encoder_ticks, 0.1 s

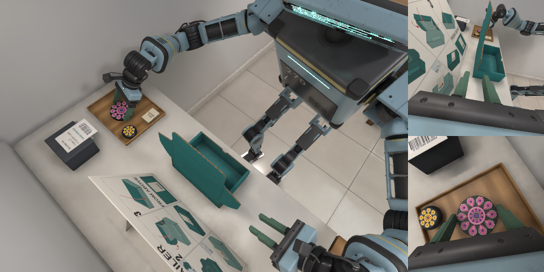R joints 80 44 -37 83 -134 78 24, 676 -394 21, 51 -3 -86, -7 -100 -1, 89. L joints 90 48 -38 82 -64 80 -55, 596 241 182, 13 -86 -50, -99 -15 1, 30. Torso joints 346. Base. Camera 800 224 811, -34 -36 -87, -79 61 6
2962,2550,1631,2992,522,2931,2326,89,3077,2600,1616,2985,1315,2955,1419,30,346,0,0,2048

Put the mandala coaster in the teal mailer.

2964,2549,1629,2991,521,2933,2325,78,3077,2600,1616,2985,1315,2955,1419,30,346,0,0,2048
